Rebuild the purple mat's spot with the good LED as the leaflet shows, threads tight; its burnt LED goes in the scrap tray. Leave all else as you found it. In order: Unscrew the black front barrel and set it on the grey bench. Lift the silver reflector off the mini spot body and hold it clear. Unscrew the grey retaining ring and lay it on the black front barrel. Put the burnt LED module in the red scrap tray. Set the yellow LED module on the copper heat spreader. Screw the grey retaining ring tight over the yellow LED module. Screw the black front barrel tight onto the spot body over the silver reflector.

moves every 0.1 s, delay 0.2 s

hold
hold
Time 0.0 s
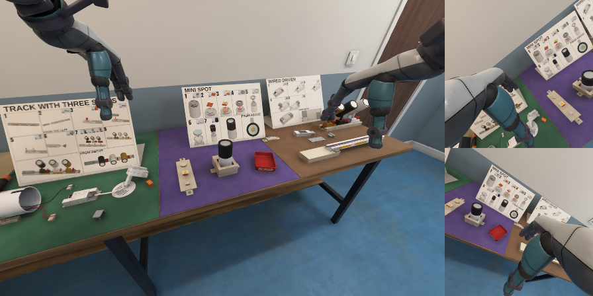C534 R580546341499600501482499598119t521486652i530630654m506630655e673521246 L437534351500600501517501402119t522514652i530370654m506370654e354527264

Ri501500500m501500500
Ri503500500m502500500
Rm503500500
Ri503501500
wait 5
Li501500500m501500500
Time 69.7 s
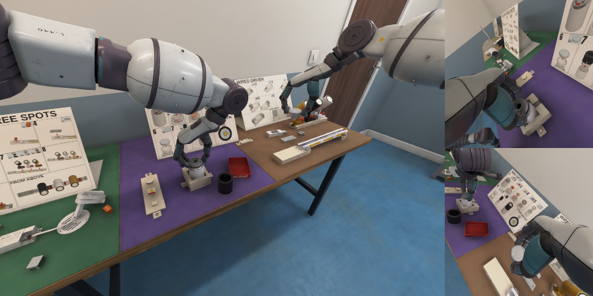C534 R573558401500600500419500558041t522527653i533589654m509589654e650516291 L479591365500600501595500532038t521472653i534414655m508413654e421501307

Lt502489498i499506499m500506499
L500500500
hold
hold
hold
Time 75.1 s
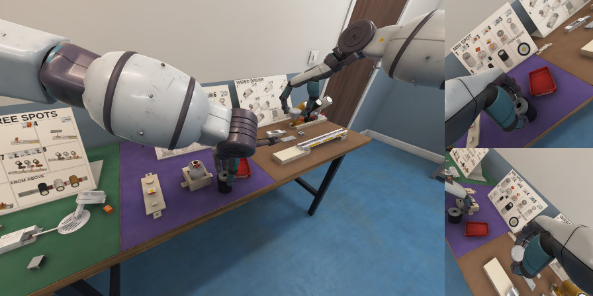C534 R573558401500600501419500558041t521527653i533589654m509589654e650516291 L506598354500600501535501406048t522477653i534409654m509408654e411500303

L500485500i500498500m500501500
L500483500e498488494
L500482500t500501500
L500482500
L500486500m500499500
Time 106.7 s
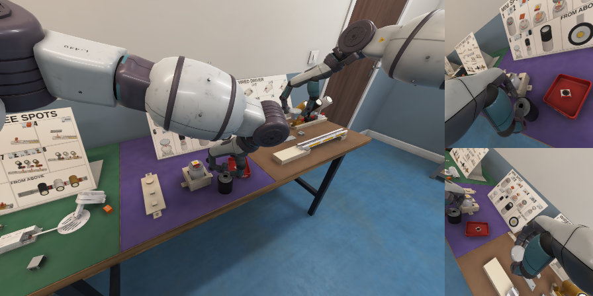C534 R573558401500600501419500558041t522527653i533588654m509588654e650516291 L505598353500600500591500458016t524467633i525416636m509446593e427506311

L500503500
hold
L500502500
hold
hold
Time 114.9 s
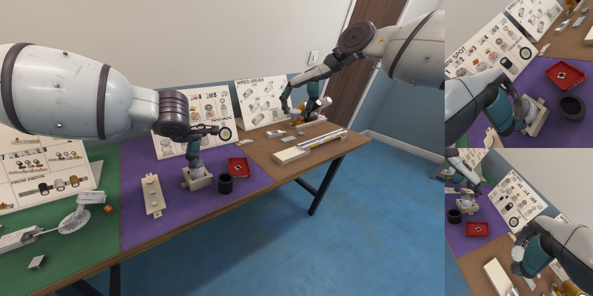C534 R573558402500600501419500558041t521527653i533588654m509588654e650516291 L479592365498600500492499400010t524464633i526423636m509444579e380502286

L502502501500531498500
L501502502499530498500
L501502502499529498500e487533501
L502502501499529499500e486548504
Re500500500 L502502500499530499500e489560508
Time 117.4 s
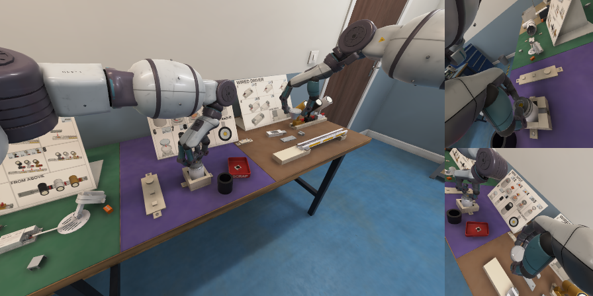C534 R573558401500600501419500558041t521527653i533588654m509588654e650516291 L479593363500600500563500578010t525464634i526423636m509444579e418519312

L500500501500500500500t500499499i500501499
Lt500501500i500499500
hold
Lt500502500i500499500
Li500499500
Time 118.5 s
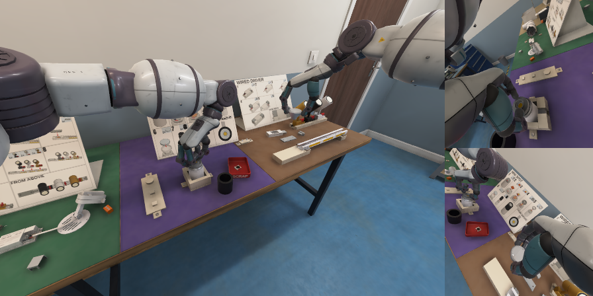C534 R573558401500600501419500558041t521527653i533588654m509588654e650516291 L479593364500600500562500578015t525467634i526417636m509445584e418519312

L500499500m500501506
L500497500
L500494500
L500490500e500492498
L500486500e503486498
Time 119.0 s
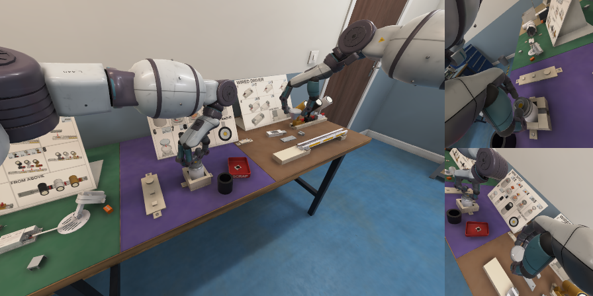C534 R573558401500600501419500558041t521527653i533588654m509588654e650516291 L479592364500600500562500578014t524466633i525417636m509446592e418519312

L500489500
hold
hold
Rt502511499
hold
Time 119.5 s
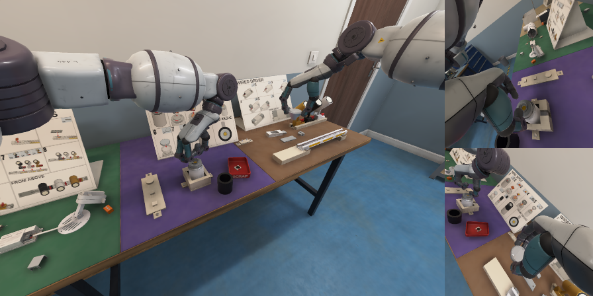C534 R573558401500600501419500558041t521527653i533588654m509588654e650516291 L479588364500600500562500578014t524466633i525417636m509446592e418515311

Lt501503504i500496505m500500504
Lt501514514i500483516m499495524
Lt501529520i502466519m498469551
Lt499539514i505461511m499440554
Lt498531506i506476503m501431536
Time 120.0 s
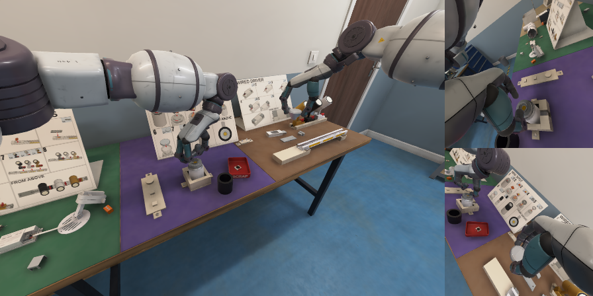C534 R573558401500600501419500558041t522526654i533588654m509588654e650516291 L479588364500600500562500578021t525470639i525411643m509446600e418515311

Lt497519499i506491499m503457511
Li504495499m502477501
Lt498504499
hold
hold
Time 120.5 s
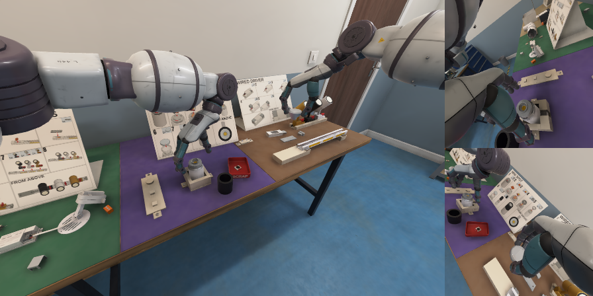C534 R573558401500600501419500558041t522526654i533588654m509588654e650516291 L479588364500600500562500578119t522512652i533372654m509373654e418515311

L500504501500492500500t500495501i500502500m500502500
L500508502500485500500t500491501i500505501m500505500
Rt500511498 L500510503500481500500t500489501i500508501m500509500e498509501
L500509503500478500500t500489500i501509500m500510500e498507501
L500506502500467500500t500489500i501510500m500511500e491507499
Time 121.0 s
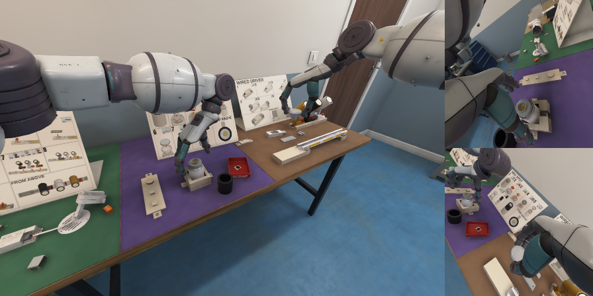C534 R573558401500600501419500558041t522526654i533588654m509588654e650516291 L479589364500600500554500584116t521509653i533373654m509372654e418517312

L499503501500455500500t500489500i500510500m500511500e480510495
L498501500500448499500t500489500i500510500m500511500e470507491
L498500500500446499500t500489500i500511500m500511500
L499499500500445499500t500489500i500511500m500511500e456500481
L499500499500445499500t500490500i500511500m500511500e451497476
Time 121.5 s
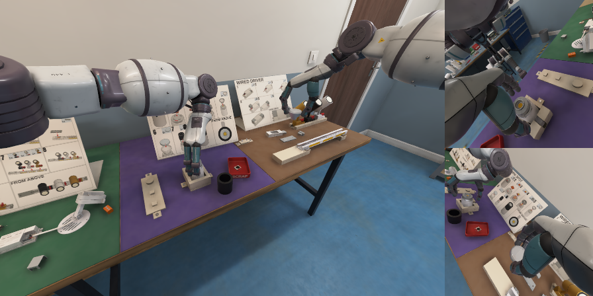C534 R573558401500600501419500558041t522526654i533588654m509588654e650516291 L480592365499600500491500600082t521491653i534388655m509389654e411521310

L499499499501446498500t500492500i500511500m500511500e450492471
L499498499501446498500t500501500i500501500m500501500e451487467
L498499499501446498500t500497500i500502500m500502500e455480464
L499500499501446498500t500501500i500502500m500502500
L500498499501449498500t500501500i500501500m500501500e473464466
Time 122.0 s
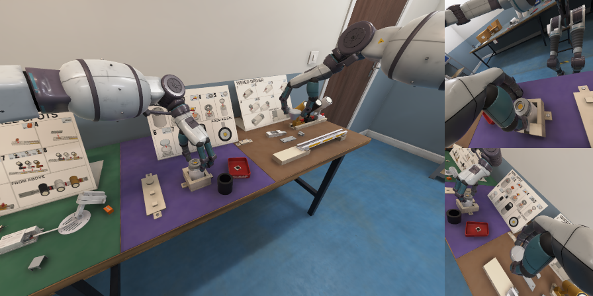C534 R573558401500600500419500558041t522526654i533588654m509588654e650516291 L479592365498600500408498539056t521480653i534403655m509403654e385515295

L500499498501452499500t500496500i500503500m500503500
L501498498502457499500t500498500e505441475
L501500498502463499500t500497500m500502500
L501500499502466500500t500501500e543426485
L500499499501470500500t501500500i500501500
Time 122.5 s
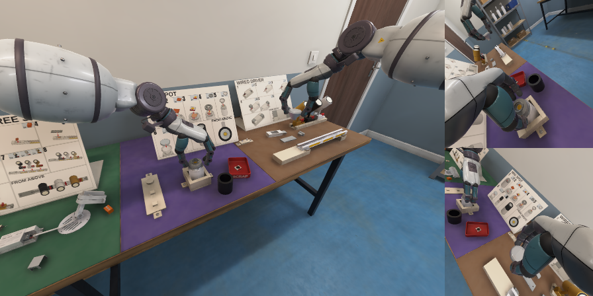C534 R573558402500600500419500558041t522526654i533588654m509588654e650516291 L479592365499600499408499462051t521477653i534406655m509406654e381496283

L499498499501481500500t500499500
L499499499t500499500
hold
Rt499511498i500495499m500496499
hold
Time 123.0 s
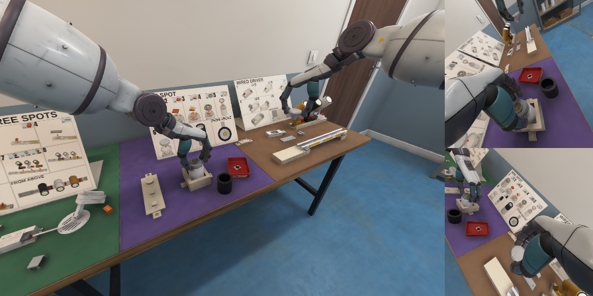C534 R573558402500600501419500558041t522526654i533588654m509588654e649516291 L479592365501600499431500428050t521477653i534407655m509407654e398470279

hold
hold
hold
Le498501500
Le493505500
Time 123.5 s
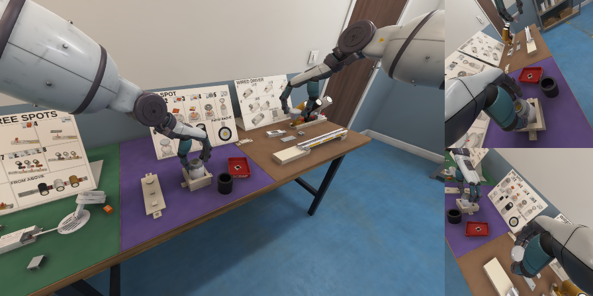C534 R573558401500600501419500558041t521527654i534588654m509588654e650516291 L479592364500600500431500428050t521477653i534407655m509407654e399470278

Le488509500
Le485512500
Rt502511498 Le483515500
Le481518501
Le480520501
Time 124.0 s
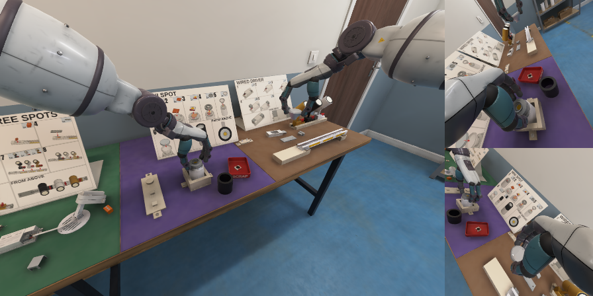C534 R573558401500600501419500558041t521527654i534588654m509588654e650516291 L479592364500600500431500428050t521477653i534407655m509407654e395473278

Le480521501
Le480523501
L499500500e480525501
Le480527501
Le481528501
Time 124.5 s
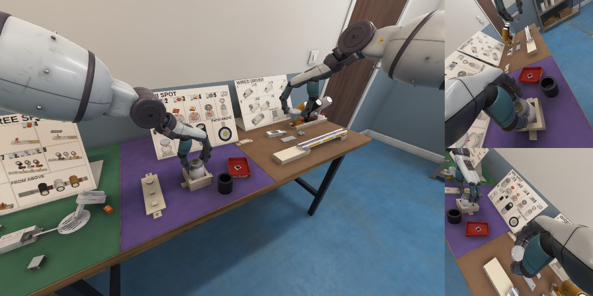C534 R573558401500600501419500558041t522527654i534588654m509588654e650516291 L479592364500600500431500428050t521477653i534407655m509407654e384486279

Le483529502
Le483531502
Le483532501
L500501500e484533501
Le486532501
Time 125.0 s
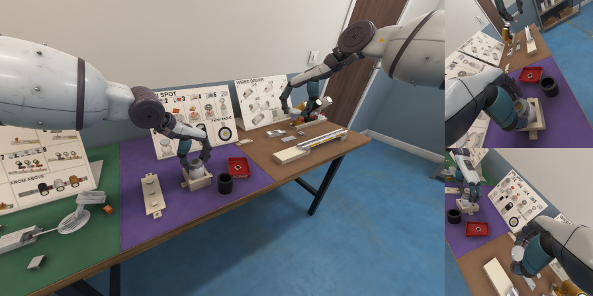C534 R573558401500600501419500558041t522527654i534588654m509588654e650516291 L479592364500600500431500428050t521477653i534407655m509407654e376498279

Le489531502
Le489532501
L500500500e490533501
Re500500500 Le492533501
Re500500500 Le494531501
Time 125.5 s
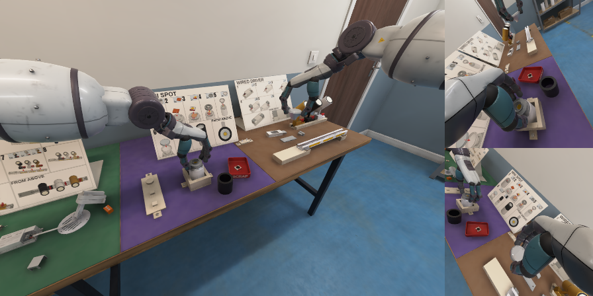C534 R573558401500600501419500558041t522527654i534588654m509588654e650516291 L479592364500600500431500428050t521477653i534407655m509407654e369514280

L500501500500500501500e494532501
Le496533502
L500501500e498533502
Le498532501
Le500530501
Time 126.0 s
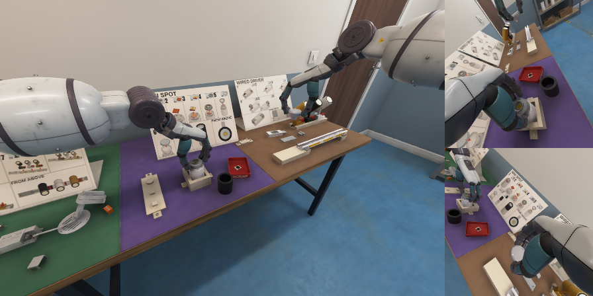C534 R573558401500600501419500558041t522527654i534588654m509588654e650516291 L479591364500600500431500428050t521477653i534407655m509407654e366531281

L500502499500500500500e500533501
Le503532502
L500502500500498500500e503533501
L500500500500485500500e503525501
L500501499500469501500
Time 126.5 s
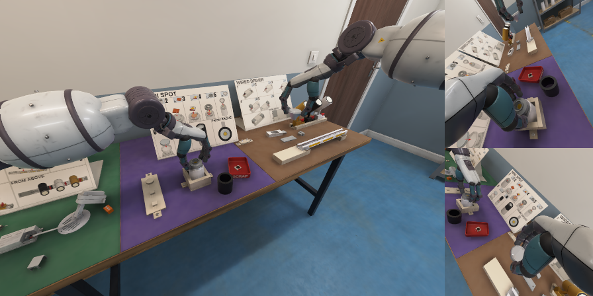C534 R573558401500600500419500558041t522527654i534588654m509588654e650516291 L479592364500600500431500428050t521477653i534407655m509407654e366548281

L501499499501459502500
L501499500501455502500e519504518
L501499500501460501500
L501501500501476501500
hold
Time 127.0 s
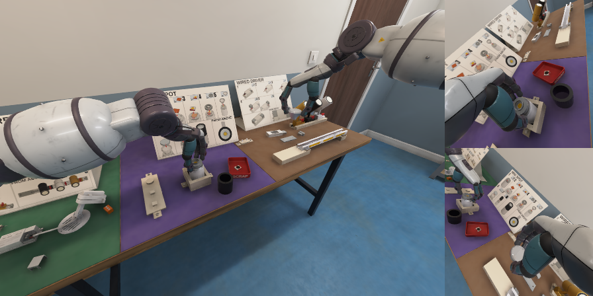C534 R573558402500600501419500558041t522527654i534588654m509588654e650516291 L479592365500600500477500403050t521477653i534407655m509407654e370555285

hold
hold
L500500500500501500500t500497500i500503500m500503500
L500500500500502500500t500494500i500506500m500506500
L500500500500503500500t500490500i500505500m500509500
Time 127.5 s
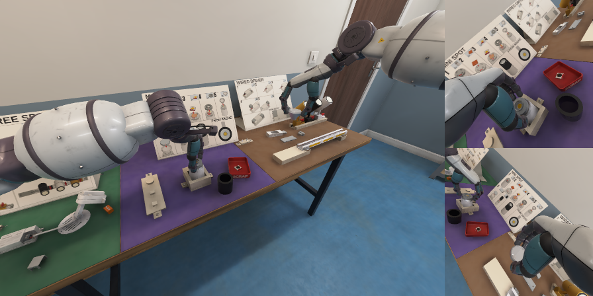C534 R573558401500600501419500558041t522527654i534588654m509588654e650516291 L479592364499600500497500400050t521477653i534407655m509407654e374556289

L500500500500503500500t500495500i500505500m500505500
L500500500500502500500t500499500i500501500m500500499
L500500500500504500500t501488497i499506499m500505498
L500500500499513500500t502475493i498512497m499511496
L500500500499524500500t503467490i498516496m499515495
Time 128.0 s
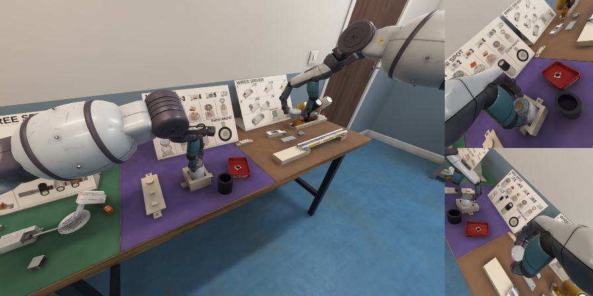C534 R573558401500600501419500558041t522527654i534588654m509588654e650516291 L479592364499600500493500400041t521473654i534412655m509412655e373556288

L500500500500534499500i498516496e486499486
L500500500500540499500t502468491i498518496m500516495e485492486
L499500501500542499500
L500500501499541499500
L500501501499541498500t502470491i498516496m500515495
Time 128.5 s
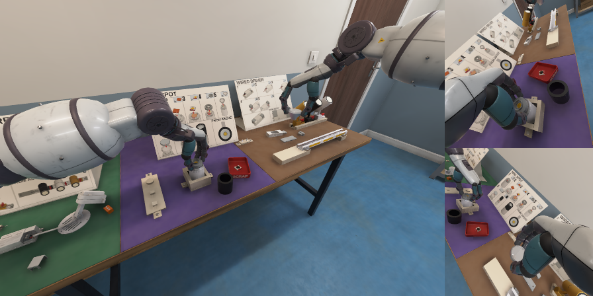C534 R573558402500600501419500558041t522527654i534588654m509588654e650516291 L479592364498600501444500417037t522471653i533413655m508413654e367554282

L501501501499541498500t501472491i499515496m500514495e510508509
L501500501499542499500t501473492i499514496m500513496
L501500501499544500500t501474493m500512496
L501500501499547500500i498513497
L501500500499549500500e536503530
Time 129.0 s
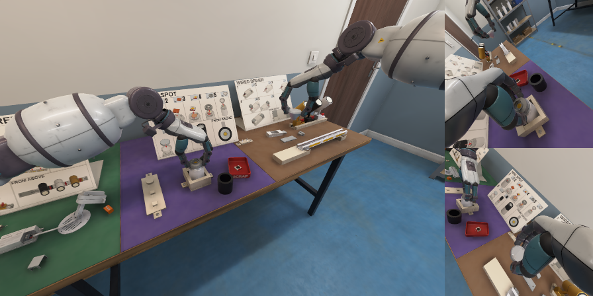C534 R573558401500600501419500558041t522527654i534588654m509588654e650516291 L479592365500600501403500477037t521471653i534413655m509413654e373559287

L501500500499550500500e540496532
L502500501499550501500e542488532
L502500501499548501500
L502500500499540501500e538489525
L501499500499532501500e528483518
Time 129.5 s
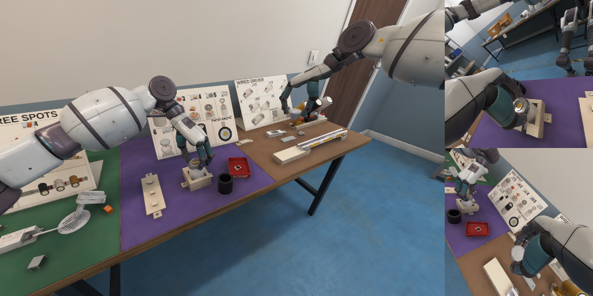C534 R573558401500600501419500558041t522527654i534588654m509588654e650516291 L479592365501600502415500552037t522471653i534413655m509413654e388558299

L501500500499526502500e522475514
L501499500499525502500e520470512
L501499500500525501500e518465511
L501499500500524501500e517465509
L501499500500524501500e519464508
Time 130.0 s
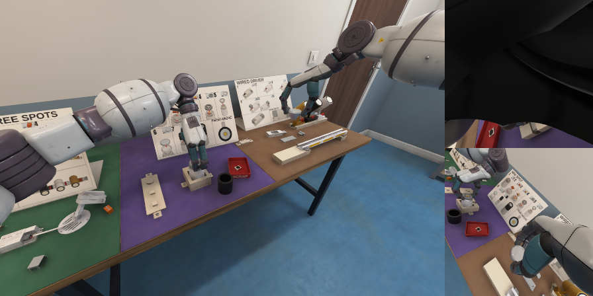C534 R573558402500600501419500558041t522527654i534588654m509588654e650516291 L479592365501600500457500590037t522471653i534413655m509413654e401549307

L501499500500525501500e520467507
L500499500500525501500e519467505
L500500500500524501500e519467504
L500499500500524501500e519468503
L501499500500524500500
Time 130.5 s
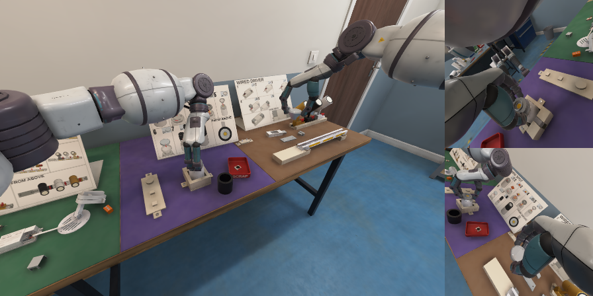C534 R573558401500600500419500558041t522527654i534588654m509588654e650516291 L479592365501600500500500600037t522471653i534413655m509413654e410532311

L501499500501525500500t497473493i498516496m500512496e512489503
L500500500500500500500
Lt490473492
hold
R499499500
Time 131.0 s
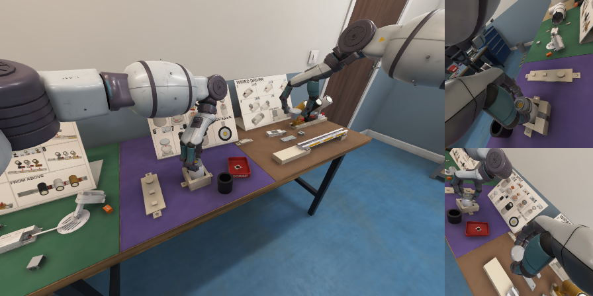C534 R573558401500600500419500558041t522527654i534588654m509588654e650516291 L480591364501600500529500596037t530470653i533411655m508415654e415524312

Lt492474492
Lt496476493i499516496
Lt496488497i499508498m500506498
Lt500499500i499500500m500500501
Lt500501500i500499500m500499500
Li500499500m500499500
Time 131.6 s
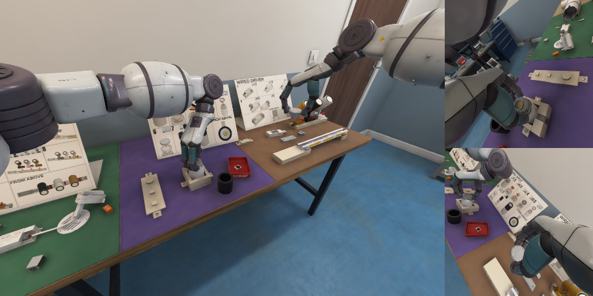C534 R573557401500600501419500558041t522527654i534588654m509588654e650516291 L479591365501600499523500597038t527471653i534411655m508414654e414524312

Lt499500500m500499500
Lt499501500i500499500m500498500
Lt498505500i500495500m500494500
Lt495508499i500493499m501491499
Lt495507500i500496500m501494500
Lt496503500
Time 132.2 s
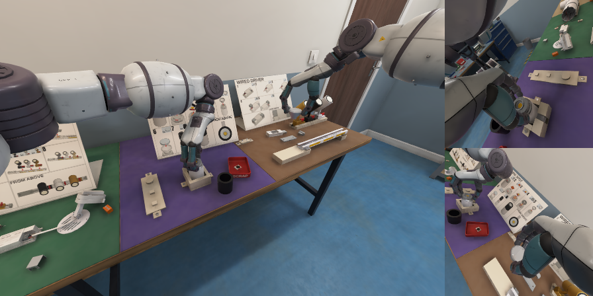C534 R573557401500600501419500558041t522527654i534588654m509588654e650516291 L479591365501600499524500597044t527474654i534408655m508411655e415524312

Lt498500500i500501500
hold
L500499500i500501500
L500496500501500501500e503491500
L500491500e505480499
L500484500e506477498
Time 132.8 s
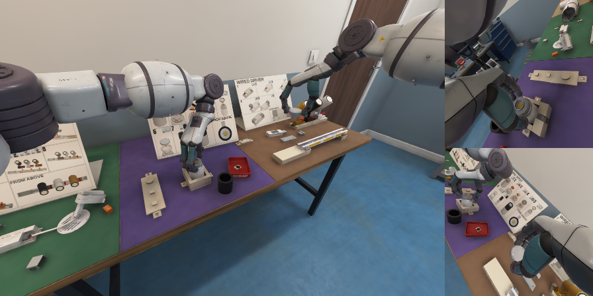C534 R573557401500600501419500558041t522527654i534588654m509588654e650516291 L479591365501600499524500597055t522480653i533404655m509405655e415524312

R494501497500498500500 L498477499500497500500e500481496
R484503494500496500500 L493471499500493501500
R469504489500493500500 L482471498500482500500
R458507484500490500500 L469479495500468500500e462491482
R450507481500488500500 L459485493500459500500e449492475
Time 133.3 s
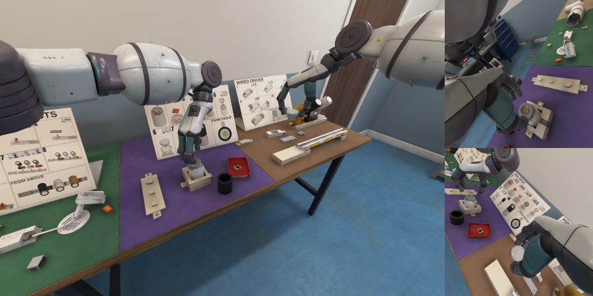C534 R566559399500600500416500554041t522527654i534588654m509588654e648516293 L476580364499600501513500599055t522480653i533405655m509405655e412514309

R448507480500487500500 L457487492499456499500e441500469
R449507480500487500500 L458488492500456499500e439504465
R450508481500487500500 L459490493500456499500e441503461
R450507481500487501500 L459489493500456499500e445496457
R450508481499488501500 L458490492499455499500
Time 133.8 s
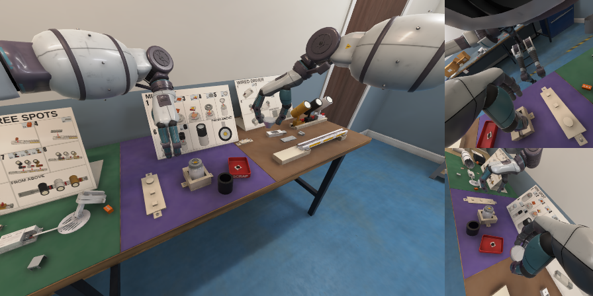C534 R543563390501600501406500535041t522527654i534588654m509588654e644515298 L458573361499600501447499585055t522480653i533405655m509405655e390513297

R450508480499488500500e477496520 L458489492500455499500
R450507481500487500500e475496520 L458490492500456499500e450504446
R450507481500487501500e474497521 L459489492501456499500e453512444
R450509481499488501500 L459490492501456499500e457511442
R450508481499488501500 L459489493501456499500e464502441
